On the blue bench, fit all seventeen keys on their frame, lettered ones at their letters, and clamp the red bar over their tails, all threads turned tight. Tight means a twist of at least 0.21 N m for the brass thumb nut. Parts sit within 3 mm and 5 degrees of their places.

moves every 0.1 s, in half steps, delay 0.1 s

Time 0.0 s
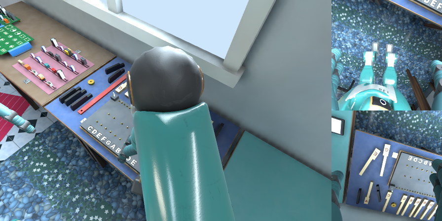C554 R499590283500600500404500529126t500425646i512574647m488574647e506561215 L406596309500600500596499471126t500575645i512426647m488426647e338556336

hold
B503498496
B512493487
B524486475
B536478464
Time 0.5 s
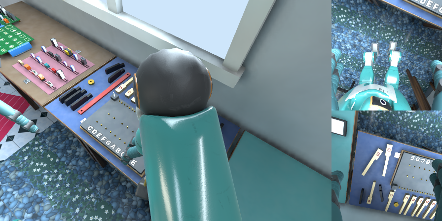C554 R502589281501600500405500531126t500425646i512574647m488574647e507561214 L410595310501600500595499468126t500575645i512426647m488426647e341556338

B544473455
B549469449
B551467446
B550468446
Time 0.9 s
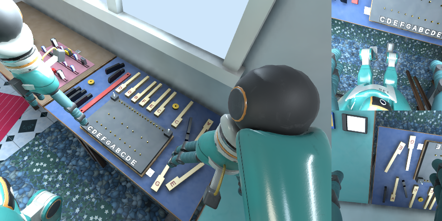C554 R528590277500600500410500544126t500425646i512574647m488574647e521561210 L440596318500600500589499455126t500575645i512426647m488426647e373556354

B547470450
B540474457
B532480466
B521487477
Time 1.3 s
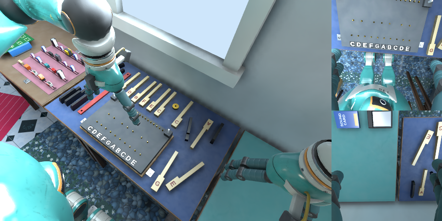C554 R552590268500600500418500557126t500425646i512574647m488574647e536561202 L472596322500600499582500443126t500575645i512426647m488426647e412556368

B510495490
hold
hold
hold
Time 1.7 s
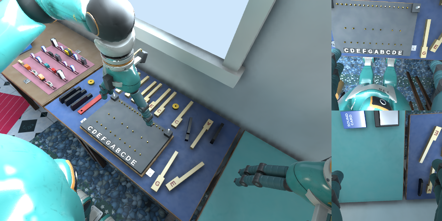C554 R556590266500600500419500559126t500425646i512574647m488574647e540561200 L477596322500600500580500440126t500575645i512426647m488426647e423556370

hold
hold
hold
hold
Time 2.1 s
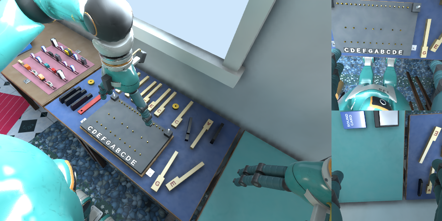C554 R556590266500600500419500559126t500425646i512574647m488574647e540561200 L477596322500600500580499440126t500575645i512426647m488426647e422556370

Lt500501500i500499500m500499500
Lt500507496i500493497m500493497
Lt500516490i500483491m500483491
Lt500523483i500476485m500476485
Lt500520484i500478485m500478485
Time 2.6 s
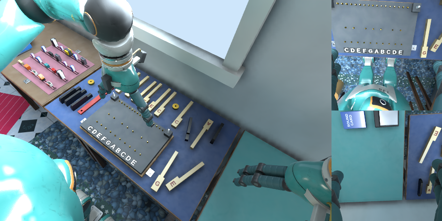C554 R556590266500600500419500559126t500425646i512574647m488574647e540561200 L477596322500600500580499440126t500582642i512419644m488419644e422556370

hold
hold
Lt500502498
hold
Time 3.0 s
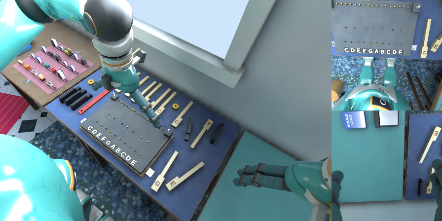C554 R556590266500600500419500559126t500425646i512574647m488574647e540561200 L477596322500600500580499440126t500601626i512398629m488398629e422556370

Rt500499499i500501499m500501499
Rt500493496i500508496m500508496
Rt500483490i500518491m500518491
Rt500477483i500524485m500524485
Rt500480484i500521485m500521485
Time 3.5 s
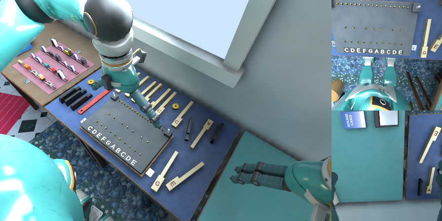C554 R556590266500600500419500559126t500414639i512585641m488585641e540561200 L477596322500600500580499440126t500602626i512398629m488398629e422556370

hold
hold
hold
Rt500499499
hold
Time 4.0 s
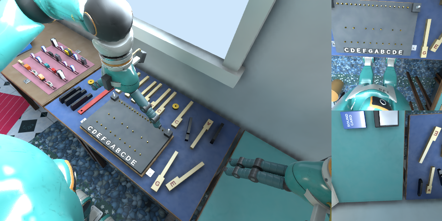C554 R556590266500600500419500559126t500398626i512601630m488601630e540561200 L477596322500600500580499440126t500602626i512398629m488398629e422556370

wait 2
R502502499
R503504498500498500500
R503504498
R503504498503496501500
R503506498
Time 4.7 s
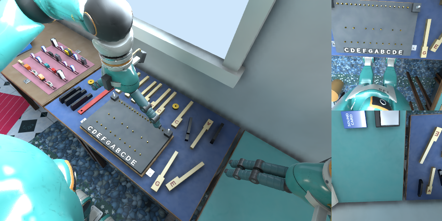C554 R557590266500600500419500558126t500398626i512601630m488601630e540561199 L477596322500600500580499440126t500602626i512398629m488398629e422556370

R503508498501496502500
R504508499501496502500e503510498
R506508498503494501500e502512496
R506508498503494501500e501510494
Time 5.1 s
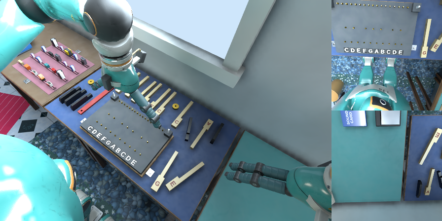C554 R558592266499600502417498555126t500398626i512601630m488601630e540562198 L477596322500600500580499440126t500602626i512398629m488398629e422556370

R505512497503494501500e501510494
R506514498503492501500e502512496
R507516500503492501500e502512496
R507516503504492502500e503514498
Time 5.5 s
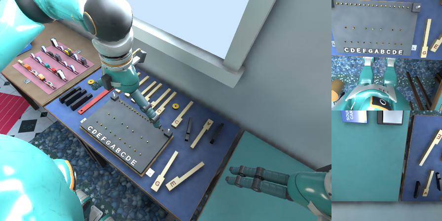C554 R559595265499600504414497550126t500398626i512601630m488601630e540565197 L477596322500600500580499440126t500602626i512398629m488398629e422556370

R505518504504490502500e503514498
R505520504504490502500e506516501
R504520507505490504500e506518501
R504522509505488504500e507520503
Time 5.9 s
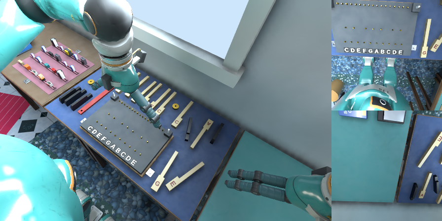C554 R560599266496600506410494544126t500398626i512601630m488601630e541568196 L477595322500600500580499440126t500602626i512398629m488398629e422556370

R503524512505486504500e508520504
R501524516505484504500e509520506
R500524517505484504500e509522506
R499524520505484504500e511520512
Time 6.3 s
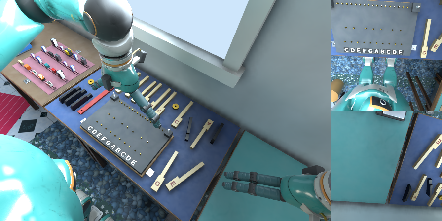C554 R561604269492599509406489533126t500398626i512601630m488601630e542572197 L477595322500600500580499440126t500602626i512398629m488398629e422556370

R498526526505484504500e511522512
R497524528507482503500e512520518
R494524531505480504500e512520518
R491524533505478504500e514518524
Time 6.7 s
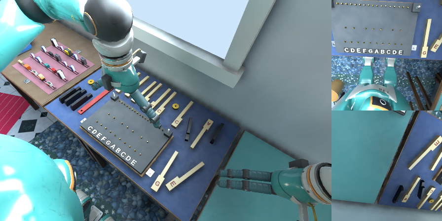C554 R560610275488599512403486520126t500398626i512601630m488601630e545577200 L477596322500600500580500440126t500602626i512398629m488398629e422556370

R488522537507478503500e513518523
R487520538506476501500e515518529
R485518539504476502500e514510532
R483518540504476502500e512504528
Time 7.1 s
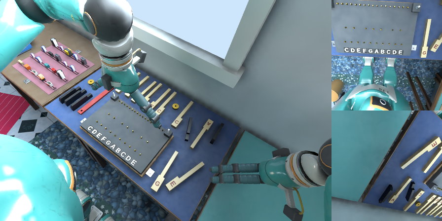C554 R557614283484598513401484502126t500398626i512601630m488601630e548580206 L477596322500600500580500440126t500602626i512398629m488398629e422556370

R483514540504476499500e511504531
R482512541504474499500e513502534
R482512541504474499500e512500535
R481508539503476498500e511492534
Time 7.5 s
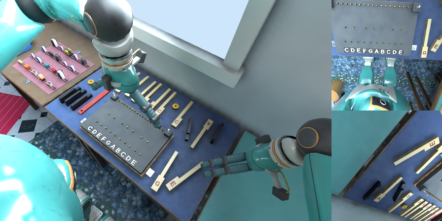C554 R553618292481597512403483482126t500398626i512601630m488601630e550582213 L477595322500600500580500440126t500602626i512398629m488398629e422556370

R480508538502476496500e509490535
R478502536502476496500e509486535
R482502534501476494500e508484533
R482502531499476496500e506486534
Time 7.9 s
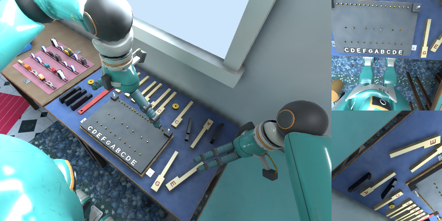C554 R549619300482598510408486464126t500398626i512601630m488601630e552580221 L477596322500600500580500440126t500602626i512398629m488398629e422556370

R483498528501478494500e505482533
R485498527501480494500e502478528 Le498500501
R485498524500480493500e502476528 Le498502501
R486496522500480493500e499478527
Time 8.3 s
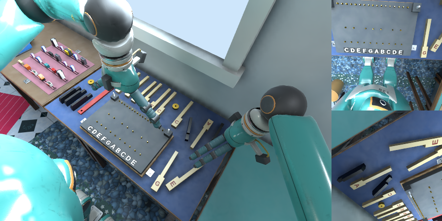C554 R545619307485599507414490449126t500398626i512601630m488601630e553576228 L477596322500600500580499440126t500602626i512398629m488398629e422556370

R488496518498482494500e498478523
R490494517498484494500e497474521
R491494516499484491500e496472519
R494494513499484491500e496476519
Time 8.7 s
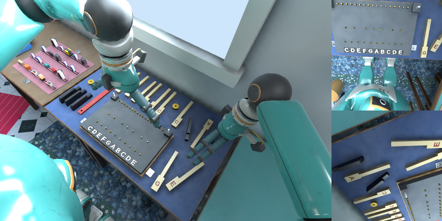C554 R543618311490599504422494438126t500398626i512601630m488601630e553571234 L477595322500600500580499440126t500602626i512398629m488398629e422556370

R495494511498486494500e497482517
R497492509498488494500e496480512
R497494507498490494500e496482512
R497494507498492494500e495480511
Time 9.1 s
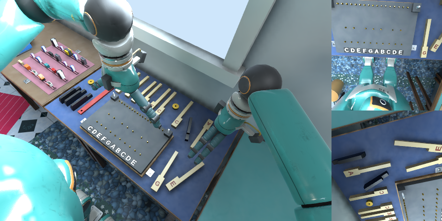C554 R542616313495600502428497430126t500398626i512601630m488601630e552566237 L477595322500600500580500440126t500602626i512398629m488398629e422556370

R499496506499492496500
R499494503499494496500e496486505
R499496503499494496500
R499496503e496488505
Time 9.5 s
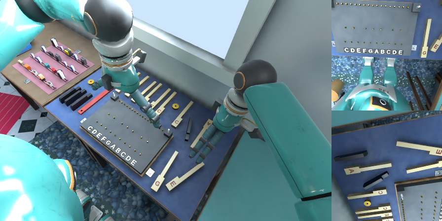C554 R542615314498600501432499427126t500398626i512601630m488601630e551562239 L477596322500600500580500440126t500602626i512398629m488398629e422556370

R501498502499498498500e498492504
R500498500499498498500e498492504
hold
R500500500
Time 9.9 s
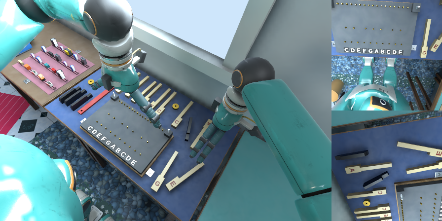C554 R541615314500600500434500425126t500398626i512601630m488601630e550560240 L477595322500600500580499440126t500602626i512398629m488398629e422556370

hold
hold
R500502500t500502502i500497502m500497502 L494506513500494500500t500497502i500503501m500503501e484494508
R500504500t500511510i500488508m500488508 L487514531499486498500t500489509i500512507m500512507e465490519
R501510502t500512510i500487508m500487508 L476526557498472497500t500488510i500513507m500513507e445498532
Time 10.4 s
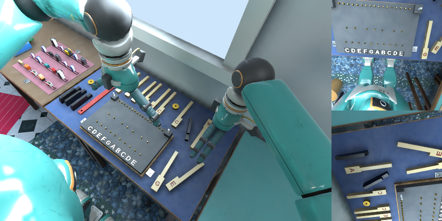C554 R542615314500600500434500425126t500399627i512599631m488599631e550560240 L476597324500600500582499443126t500600627i512400630m488400630e421555371

R502516503t500513510i500488507m500488507 L465536581498462497500t500489509i500512507m500512507
R501522504t500513509i500491506m500491506 L456546599498454497500t500489508i500511507m500511507
R503526505t500512508i500488508m500488508 L453550609498448497500t500489508i500511508m500511508
R507530510t500511507i500489507m500489507 L452550612498446497500t500490507i500510507m500510507
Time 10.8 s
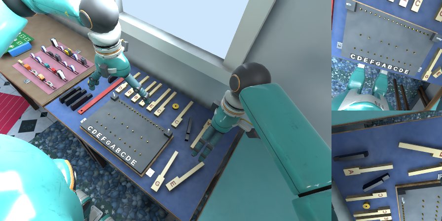C554 R542619315500600500434500425126t500415639i512585640m488585640e551561240 L468605342504600498596496471126t500586639i512415639m488415639e405558380

R510534515t500510505i500488506m500488506 L454550611499446496500t500490506i500511506m500511506
R517540522t500509503i500487503m500487503 L453550609501448494500t500489504i500513504m500513504
R523542530t500508501i500489501m500489501 L453552609502448496500t500491502i500512502m500512502
R526542535i500495500m500495500 L454552611502446496500t500494500i500512500m500512500
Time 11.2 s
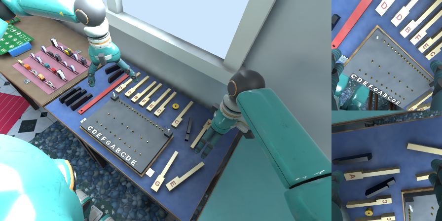C554 R545627319500600500434500425125t500428646i512569647m488569647e551564244 L458616367508600500599492511126t500573646i512429646m488429646e383566386

R527540537t500504500i500496500m500496500 L454550611501448494500t500497500i500512500m500512500
R525536534i500497500m500497500 L453552609501448494500t500495500i500512500m500512500
R523530530t500503500 L453552606502448496500t500490500i500505500m500505500
R518524524t500503500 L458550598503452498500t500490499i500504500m500504500
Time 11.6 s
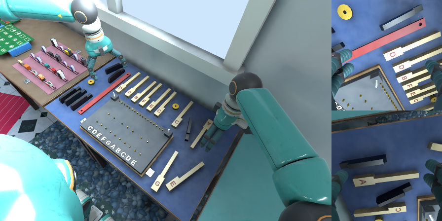C554 R551635326500600500434499425114t500433646i512564647m488564647e551569251 L448628391511599504586489550106t500566646i512444647m488444647e367571387

R514518517t500505501i500496501m500496501 L464546587503458498500t500491499i500502500m500502500
R508514512t500502500i500500499m500500499 L474536561503470498500t500501500i500504500m500504500
R503510505t500504501i500496501m500496501 L485522534503482498500t500493502i500511501m500511501
R501504502t500499499i500502499m500502499e499494506 L494510516t500497500i500501500m500501500
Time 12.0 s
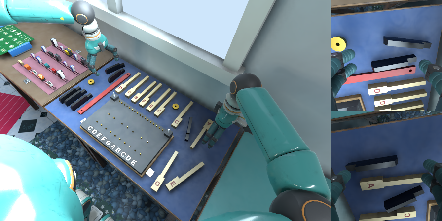C554 R553639330500600500434500425107t500437646i512561647m488561647e551572256 L441637408511599508569487571094t500559646i512447647m488447647e361575386

Ri500502500m500502500 Lt500490500i500505500m500505500
L500500500500500500500t500500499i500495500m500495500
Li500496500m500496500
hold
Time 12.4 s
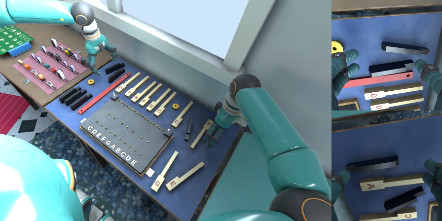C554 R553639330500600500434500425110t500436645i512563647m488563647e551571256 L440637409511599509567486572086t500552646i512449647m488449647e360576386

hold
R508502512
R514502522500498500500
R516504528
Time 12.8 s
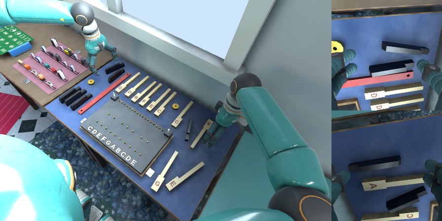C554 R554640332500600500434500425110t500436645i512563647m488563647e551571257 L440637409511599509567486572090t500554646i512447647m488447647e360576386

R515506526
R510520515
R502534503
R502536499
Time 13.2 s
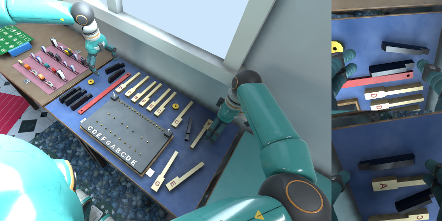C554 R557643336500600500434499424110t500436645i512563647m488563647e550574262 L440638409511599509568486572090t500554646i512447647m488447647e360576386

R500528500t500506500i500496500m500496500
R500520500t500512500i500488500m500488500
R500514500t500506501i500499500m500499500
Rt500504501i500498501m500498501
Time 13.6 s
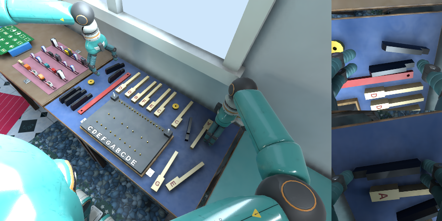C554 R557648336500600500434500425096t500443645i512557647m488556647e550577263 L440637409511599509568486572090t500554646i512447647m488447647e360576386

Rt500508501i500494501m500495501
Rt500515500i500487501m500488501
Rt500514500
Rt500514500i500485501m500491500
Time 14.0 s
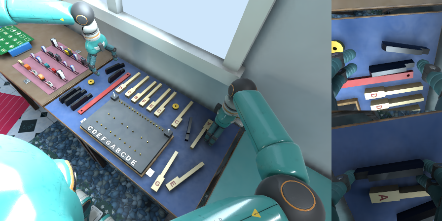C554 R557649336500600500434500425090t500447646i512558647m488550648e550577263 L440637409511599509568486572090t500554646i512447647m488447647e360576386

R500500500t500513500i500483501m500494500
Rt500514500i500481501m500495500
Rt500515499i500480500m500496499
Rt500516499i500479500m500496499
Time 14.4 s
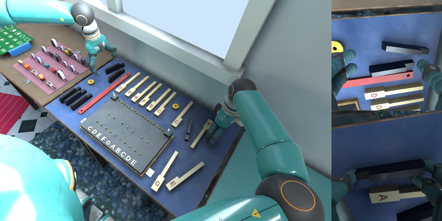C554 R557649336500600500434500425085t500448646i512559647m488542648e550577263 L440637409511599509568486572090t500554646i512447647m488447647e360576386

Rt500513499i500482500m500499499
Rt500508500i500485501m500504500
Rt500505500i500487501m500506500
Rt500503500i500489501m500508500
R500490500t500502500i500490501m500506500
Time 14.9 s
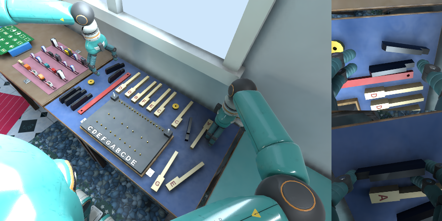C554 R557649336500600500434500425087t500448646i512559646m488545647e550577263 L440637409511599509568486572090t500554646i512447647m488447647e360576386

R497478499t500502500i500491501m500505500
R487458499i500492501
R470444498t500505500i500490501m500501500e498468497
R440440497t500510500i500488501m500497500e496462498
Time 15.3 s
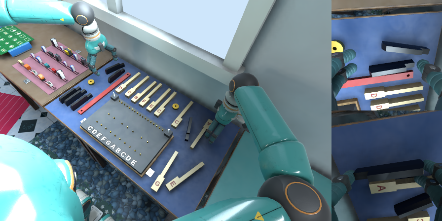C554 R555642336500600500434500425091t500446645i512558646m488550647e550575262 L440638409511599509568486572090t500554646i512447647m488447647e360576386

R411444497t500514500i500484501m500493500e496464498
R390454494499502498500t500517500i500482501m500491500
R380464494t500516500
R377476493t500513500i500484501m500498500
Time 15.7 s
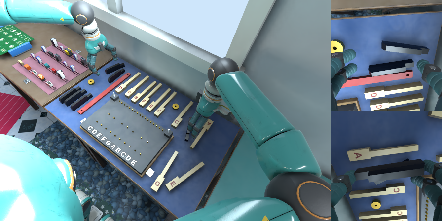C554 R534631335501600500434501425086t500448645i512558646m488543647e549567261 L440637409511599509568486572090t500554646i512447647m488447647e360576386

R376482494t500509500i500486501m500503500e483480533
R376492494500502500500t500506500i500488501m500505500e479480543
R377504493t500504500i500490501m500506500e475490553
R388518495t500504500i500491501m500505500e477498552
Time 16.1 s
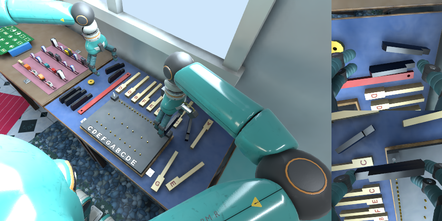C554 R507628334502600500433502426087t500447645i512558646m488545647e545563268 L440637409511599509568486572090t500554646i512447647m488447647e360576386

R407536495t500503501m500504500
R443536497i500492501m500503500
R476530500t500506501i500490501m500501500
R493518497t500510500i500488501m500497500
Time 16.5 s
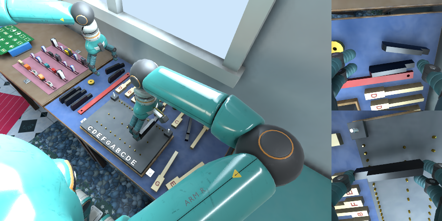C554 R490635333502600500433501426091t500445646i512558646m488550647e540564279 L440638409511599509568486572090t500554646i512447647m488447647e360576386

Rt500515500i500484501m500493500
Rt500518500i500481501m500491500
R501500502500502500500t500517500
Rt500513500i500484501m500498500
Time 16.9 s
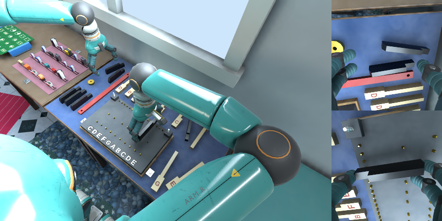C554 R490636333501600500433501426085t500448646i512558646m488543647e540566280 L440637409511599509568486572090t500554646i512447647m488447647e360576386

R500500500t500509500i500486501m500503500
R500502500t500505500i500489501m500507500 L501500502
R498510504t500504500i500490501m500507500 L508500509
R496516505502500499500t500503500i500491501m500506500 L516502516
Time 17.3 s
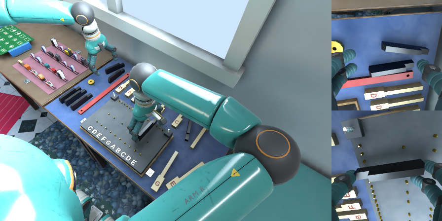C554 R490637333501600500433501426088t500447646i512558646m488546647e540566280 L440637409511599509567486572090t500554646i512447647m488447647e360576386

R498516504t500503500i500492501 L518502519
R498512501t500505500i500490501m500501500 L516502520
R498510501t500509500i500487501m500497500 L516502520
R500510500t500508500i500489501 L517506518
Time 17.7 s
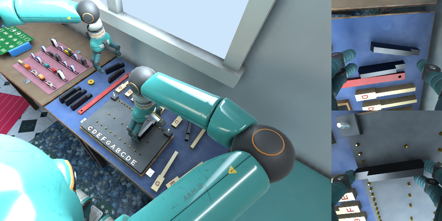C554 R489640334502600501432502426090t500446645i512558646m488549647e540568281 L444638414511599509567486572090t500554646i512447647m488447647e365577387

R500510500t500502500i500497500m500499500 L511522512
R500508500t500499500i500501500m500502500 L503538505
R500504500i500499500 L498538501
Ri500499500 L499530498t500494500i500503500m500503500
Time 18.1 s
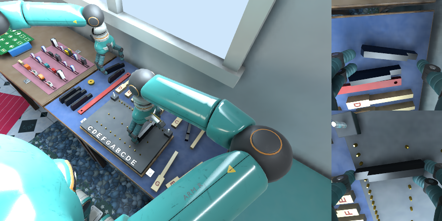C554 R489642334502600501433502426091t500446645i512560646m488548647e540569281 L446643416511599509568486572090t500554646i512447647m488447647e368580388

L502520499t500487500i500511500m500511500
L500514500
Lt500499500i500499500m500499500
Rt500501500i500498501m500501500 Lt500501500i500501500m500499500
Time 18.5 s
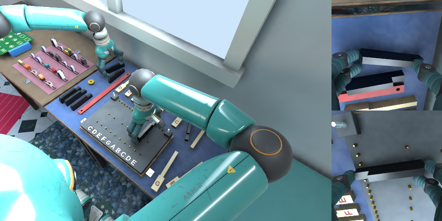C554 R489642334502600501433502426092t500445645i512560646m488549647e540569281 L446647416511599509568486572073t500545646i512454647m488456647e368582388

Rm500502500 Lt500494500i500506500m500504500
L500502500t500486498i500513499m500512499
Ri500497500 Lt500485498i500512499m500512499
Ri500497501 Lt500484498i500516499m500511499
